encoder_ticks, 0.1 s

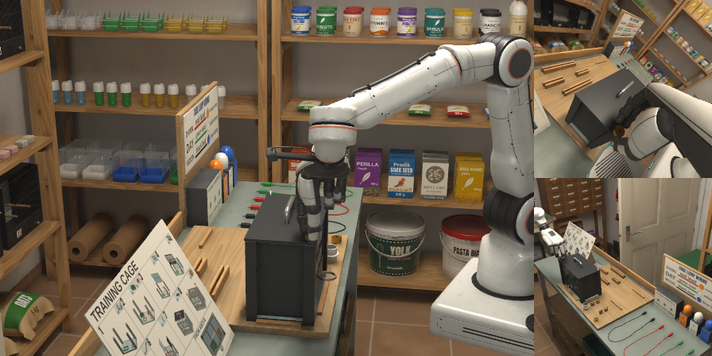R joints -60 8 100 -68 109 84, 401 329 244, -1 0 -100, 58 -81 -1, 29, tips 21 41 177, 33 92 178, 9 92 178, -14 58 91, -31 57 81. Torso joints 517. Base. Camera -323 1701 889, 49 -81 -32, -86 -52 -1
1370,2137,3180,1274,3290,3001,29,21,41,177,33,92,178,9,92,178,-14,58,91,-31,57,81,517,0,0,2048

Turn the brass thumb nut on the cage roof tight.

1364,2029,3304,1313,3058,2898,29,21,41,177,33,92,178,9,91,178,-14,57,92,-31,57,83,516,0,0,2048
